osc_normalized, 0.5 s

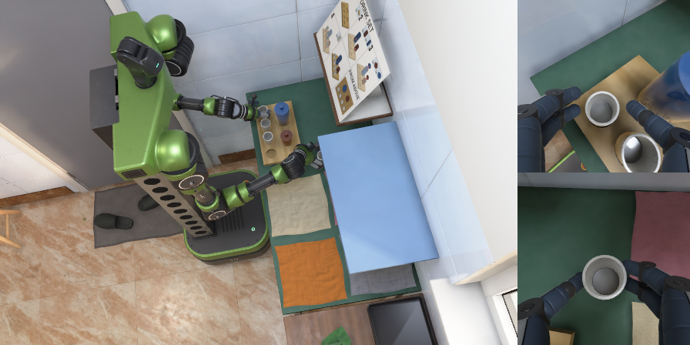R 549 -49 84, 66 13 -74, 19 -98 0, 39, tips 0 -27 145, 12 28 146, -12 28 146. L 336 246 82, 46 50 -73, 73 -69 -1, 53, tips 0 35 145, 12 -35 146, -12 -35 146. Base. Camera 382 -832 1825, -6 40 -91, 98 -16 -13

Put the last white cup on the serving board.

[-0.576, 0.065, 0.039, -0.004, -0.004, 0.206, 0.62, 0.000, 0.000, 0.000, 0.000, 0.000, 0.000, 0.000, 0.000, 0.000, -0.033, 0.005, 0.051, -0.014, 0.001, -0.147, 0.15, 0.000, 0.000, 0.000, 0.000, 0.000, 0.000, 0.000, 0.000, 0.000, 0.000, 0.000, 0.000]
